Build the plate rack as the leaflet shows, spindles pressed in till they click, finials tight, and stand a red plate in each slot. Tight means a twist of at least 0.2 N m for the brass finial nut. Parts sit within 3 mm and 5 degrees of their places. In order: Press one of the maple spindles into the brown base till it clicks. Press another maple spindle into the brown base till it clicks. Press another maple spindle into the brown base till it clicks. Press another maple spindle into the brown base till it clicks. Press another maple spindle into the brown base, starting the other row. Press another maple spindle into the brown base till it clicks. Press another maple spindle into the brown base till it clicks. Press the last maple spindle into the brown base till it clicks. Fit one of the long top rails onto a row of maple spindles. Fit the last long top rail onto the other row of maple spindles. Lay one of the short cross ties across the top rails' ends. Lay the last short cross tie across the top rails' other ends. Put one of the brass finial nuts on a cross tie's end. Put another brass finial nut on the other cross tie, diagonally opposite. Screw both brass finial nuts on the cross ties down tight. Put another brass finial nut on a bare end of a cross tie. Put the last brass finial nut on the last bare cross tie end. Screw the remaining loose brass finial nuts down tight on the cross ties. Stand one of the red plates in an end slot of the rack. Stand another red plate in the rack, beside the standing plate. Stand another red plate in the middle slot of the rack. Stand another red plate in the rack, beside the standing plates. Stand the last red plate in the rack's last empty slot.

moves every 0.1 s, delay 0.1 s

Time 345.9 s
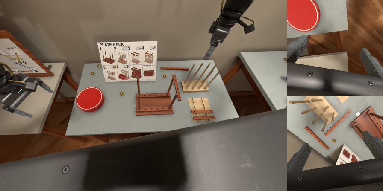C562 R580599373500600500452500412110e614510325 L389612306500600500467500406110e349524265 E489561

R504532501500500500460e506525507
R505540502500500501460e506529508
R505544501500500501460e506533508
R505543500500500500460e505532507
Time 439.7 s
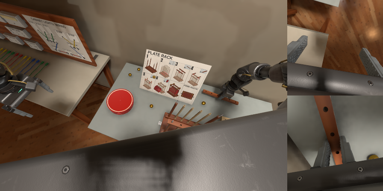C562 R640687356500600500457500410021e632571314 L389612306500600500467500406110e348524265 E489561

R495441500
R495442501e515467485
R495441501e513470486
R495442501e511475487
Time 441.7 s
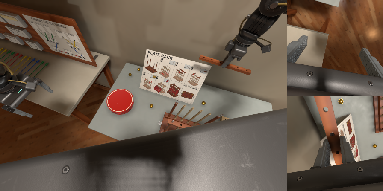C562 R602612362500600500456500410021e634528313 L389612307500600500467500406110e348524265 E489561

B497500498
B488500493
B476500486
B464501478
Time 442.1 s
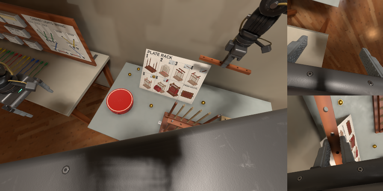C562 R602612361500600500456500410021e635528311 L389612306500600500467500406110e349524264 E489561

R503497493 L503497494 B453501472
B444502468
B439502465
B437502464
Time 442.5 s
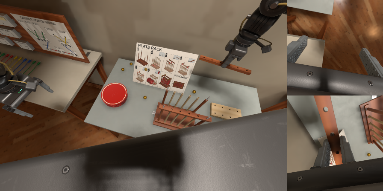C562 R602612362500600500456500410021e634528312 L389612306500600500467500406110e348524265 E489561

B436502465
R499499500 B439502466
B445502469
B452502473
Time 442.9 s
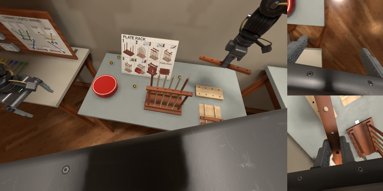C562 R602612362500600500456500410021e634528313 L389612307500600500467500406110e348524266 E489561

B462501479
B474501487
R496501504 L497502503 B487500494
hold
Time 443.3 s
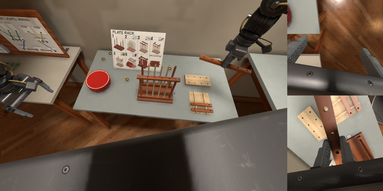C562 R602612362499600501456500410021e634528314 L389612307500600501467500406110e348524267 E489561

hold
R500501503
hold
hold
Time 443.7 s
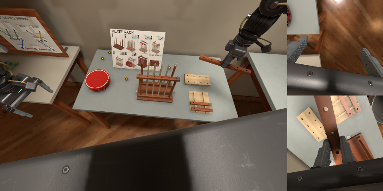C562 R602612362500600500456500410021e634528312 L389612306500600500467500406110e349524264 E489561

hold
hold
R499500501
hold
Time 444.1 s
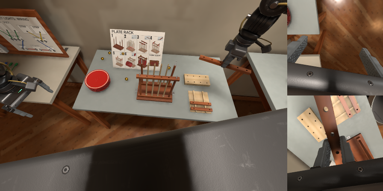C562 R602612362500600500456500410021e634528313 L389612307500600500467500406110e348524266 E489561

hold
R491500502500499500500
R479501505500497500500
R464503510500495500500
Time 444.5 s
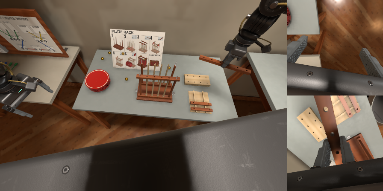C562 R601612362500600500457500410021e633528314 L389612306500600500467500406110e348524266 E489561

R454503514500494500500
R448504515500494500500
R447504515500494500500e463494530
R449504514500493501500e462495528
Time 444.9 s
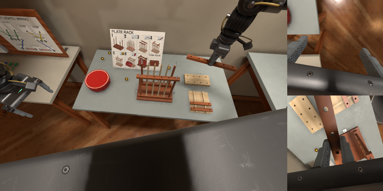C562 R584614367500600500464500407021e623526324 L389612306500600500467500406110e349524265 E489561

R449503514500493501500e460498527
R448503514501493500500e457500526
R448504515501494500500e455500524
R448504515500494500500e455501521
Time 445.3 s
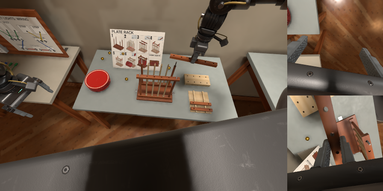C562 R563615373500600500473500404021e605525336 L389612306500600500467500406110e348524266 E489561

R447504515500493500500e453502519
R448504515500493500500e450503517
R449504514501494501500e451504514
R450505514501494501500
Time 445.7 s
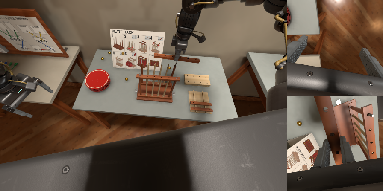C562 R541617379500600499482500402021e586526344 L389612306500600500467500406110e349524265 E489561

R454509513500494500500
R468513509500496500500
R483515505501498500500
R495510502
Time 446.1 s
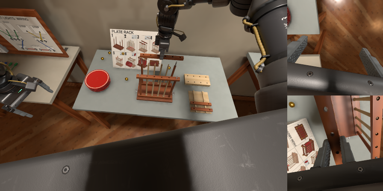C562 R523621384500600499490499401021e567529348 L389612306500600500467500406110e349524265 E489561

hold
hold
hold
hold
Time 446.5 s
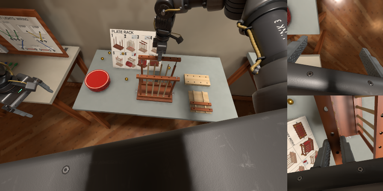C562 R522623385500600500490500400021e565531348 L389612306500600500467500406110e348524265 E489561

R499502500
R500505500
R501508500
R501509500
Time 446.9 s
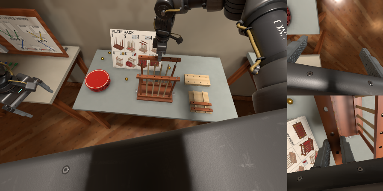C562 R522624385500600500490500400021e566532348 L389612306500600500467500406110e349524265 E489561

R500510500
R499511499
R499512499
R500513500
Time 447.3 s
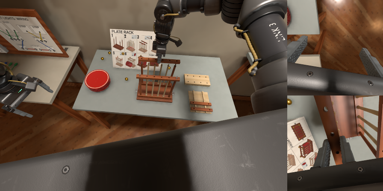C562 R522628385500600500490500400021e565535349 L389612306500600500467500406110e348524265 E489561

R501514500
R501514500
R500508500
hold
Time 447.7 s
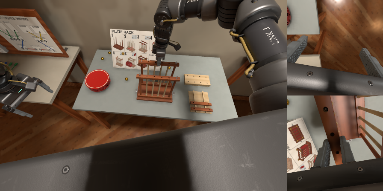C562 R522634385500600500490500400021e565539349 L389612306500600500467500406110e348524265 E489561

hold
R500500499
hold
R500500500500500500513
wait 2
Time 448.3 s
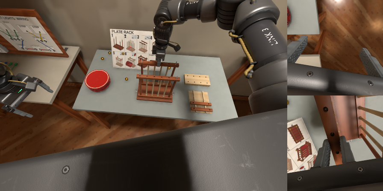C562 R522635385500600501490501400021e565539349 L389612306500600500467500406110e348524265 E489561

hold
hold
hold
R501494500
R501484500
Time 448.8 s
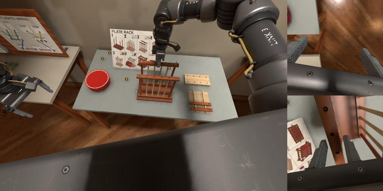C562 R522635385500600501490501400034e565539349 L389612306500600500467500406110e349524265 E489561

R502473499499500500503e504478497
R506465497
R517469491
R531482484
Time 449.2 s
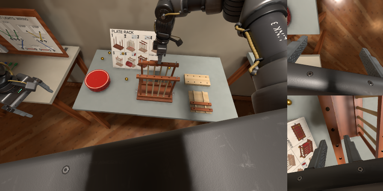C562 R523625384500600500490500400037e566532348 L389612306500600500467500406110e349524265 E489561

R544494479
R550499477
R545500478
R535500482
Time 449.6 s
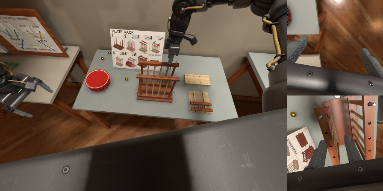C562 R538620377500600500490500400037e585528345 L389612306500600500467500406110e348524265 E489561

R527502485
R526505486e525500490
R530513485e527504489
R537522483
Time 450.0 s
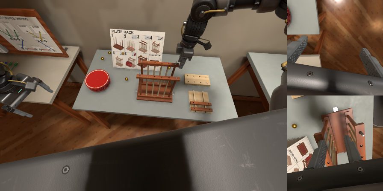C562 R551621370500600500490500400037e599528340 L389612306500600500467500406110e349524265 E489561

R542530480
R542534480
R540536480
R538536480e533528480
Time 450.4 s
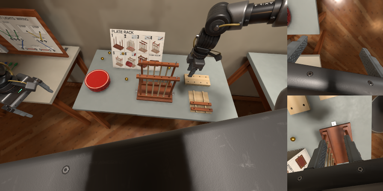C562 R567632363500600500490500400037e612534334 L389612306500600500467500406110e348524265 E489561

R537535480
R539535480
R539535481e528526474 Le500499500
R540536480e527526473
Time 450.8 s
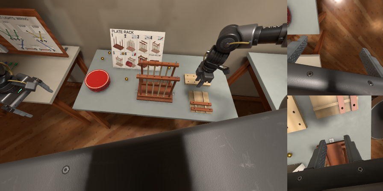C562 R583647355500600500490500400037e625545326 L389612306500600500467500406110e349524265 E489561

R539535481
R538535481
R533530483
R524522487e512512483
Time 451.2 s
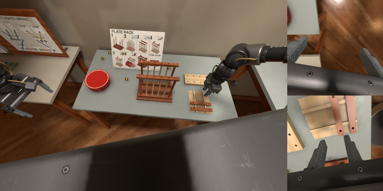C562 R599662347500600499490499400037e634554316 L389612306500600500467500406110e348524265 E489561

R514512493e508509488
R506505497
hold
hold
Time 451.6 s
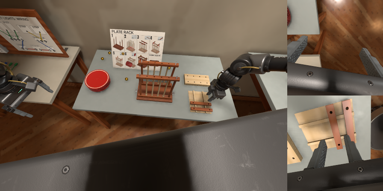C562 R606668343500600499490499400037e637558311 L389612306500600500467500406110e348524265 E489561

hold
R500500500500499500500
R499506500
R498515501
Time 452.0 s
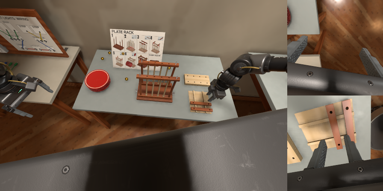C562 R606668343500600500491500400037e638558311 L389612306500600500467500406110e349524265 E489561

R496527501
R494538501501500500500
R495541501
R497538500
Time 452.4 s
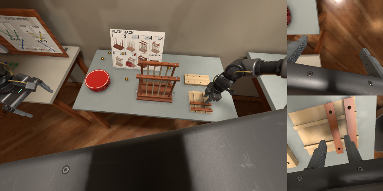C562 R604678344500600500491500400037e634564314 L389612306500600500467500406110e349524265 E489561

R498530500
R499523499
R500515500500500500463
R500508500
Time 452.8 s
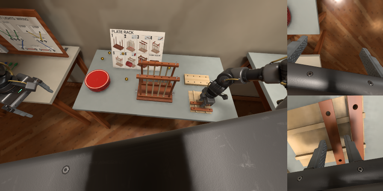C562 R603692344500600500491500400037e629572317 L389612306500600500467500406110e348524265 E489561

hold
R500500500
R500500500
hold
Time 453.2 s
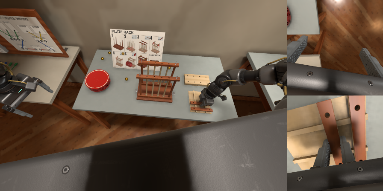C562 R603694344500600500491500400021e628574317 L389612306500600500467500406110e349524265 E489561

hold
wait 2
R500489500e503490501
R499477500500499500500
R495463502500495500500
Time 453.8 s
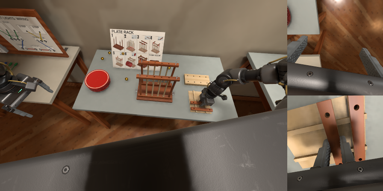C562 R603691344500600500491500400021e628572317 L389612306500600500467500406110e348524265 E489561

R489454504500489500500
R483449508500482500500
R478450510500478500500
R476452510499476500500e495475510
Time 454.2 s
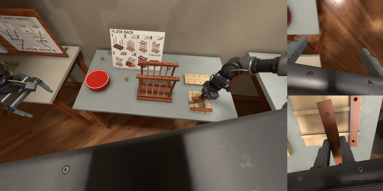C562 R598672346500600501510501400021e632562316 L389612306500600500467500406110e348524266 E489561

R475452511499475500500e493472512
R475451511499474500500
R476452510500475499500
R475451510500475499500
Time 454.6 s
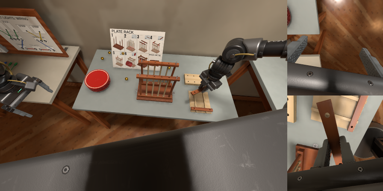C562 R588652350500600500543501410021e631551320 L389612306500600500467500406110e349524265 E489561

R475451510499474500500
R475452511499475500500
R475453512500475500500
R470456514500474500500e476468516
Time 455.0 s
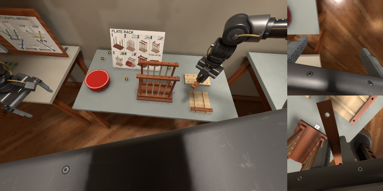C562 R578632354500600500572500431021e626541324 L389612306500600500467500406110e348524265 E489561

R464463515499473500500e468464520
R457475518500473500500e459471524
R453488520500474500500
R452498521500475500500
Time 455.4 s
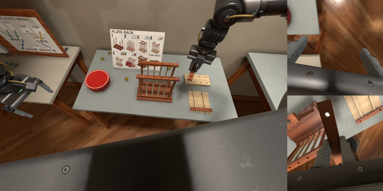C562 R563620361500600500593500463021e614528332 L389612306500600500467500406110e348524266 E489561

R454504521500477500500
R469511514501484500500
R483514507501492501500
R495510502
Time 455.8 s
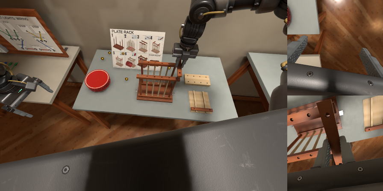C562 R547622368501600500599499490021e597528341 L389612306500600500467500406110e349524265 E489561

R500504500
R501500500500500500500
hold
hold
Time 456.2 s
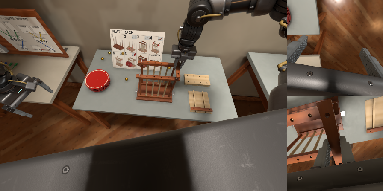C562 R546624368500600500600500491021e595530342 L389612306500600500467500406110e348524266 E489561

R500502501
R501505501
R501508501
R501509500
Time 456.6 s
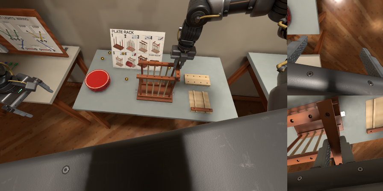C562 R546625369500600500600500491021e595530342 L389612306500600500467500406110e349524265 E489561

R501510500
R500510500
R500511499
R500511499
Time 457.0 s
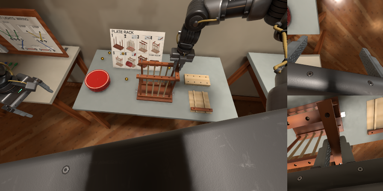C562 R547629369500600500600500491021e595533342 L389612306500600500467500406110e349524265 E489561

R500507500
hold
hold
R500500500500500500513
hold
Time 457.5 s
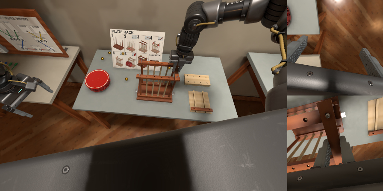C562 R546632369500600500600500491021e594535343 L389612306500600500467500406110e348524265 E489561

hold
hold
R500498499
R500488499e501489498
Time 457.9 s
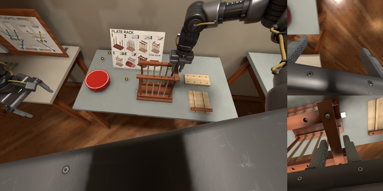C562 R546632369500600500600500491034e594535343 L389612306500600500467500406110e348524265 E489561

R502477499500499500500
R509472494500494500500
R518476487500488500503
R530492479500479499500
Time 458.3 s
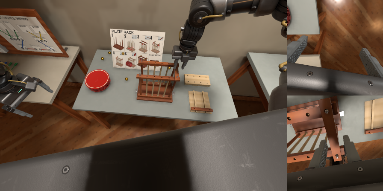C562 R549623367500600500600500496034e597529341 L389612306500600500467500406110e349524265 E489561

R540509472499471499500
R542524471499468500500
R540533473499467501500
R536538475500468500500e534528482
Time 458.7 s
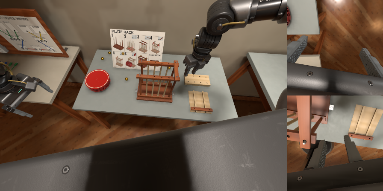C562 R564628357500600500593500536037e610530334 L389612306500600500467500406110e348524265 E489561

R534540475500468500500e531532481
R534541475500468500500e531535478
R534540476500469500500e529532477
R535540476500468500500
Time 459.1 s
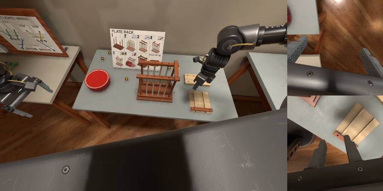C562 R578644346500600500568500573037e624542326 L389612306500600500467500406110e349524265 E489561

R535540476500468500500e525527473
R534540476500469500500
R533538477500470500500
R526529482500476500500
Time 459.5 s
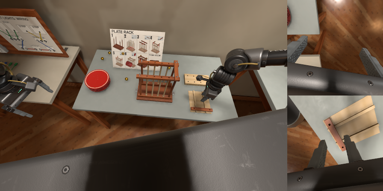C562 R592661337501600500530500595037e634553316 L389612306500600500467500406110e348524265 E489561

R518520487500483500500e511513483
R508510493
R503504497500497500500
hold
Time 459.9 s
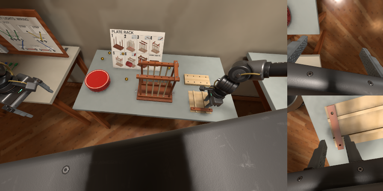C562 R599669332501600500510500599037e638559309 L389612306500600500467500406110e348524266 E489561

hold
hold
R502509500
R505520500500500501500
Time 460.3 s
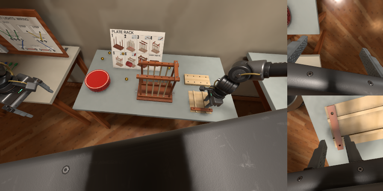C562 R599669332501600500509500600037e638559309 L389612306500600500467500406110e349524265 E489561

R507533500
R508540500501500501500
R506540500
R503535500
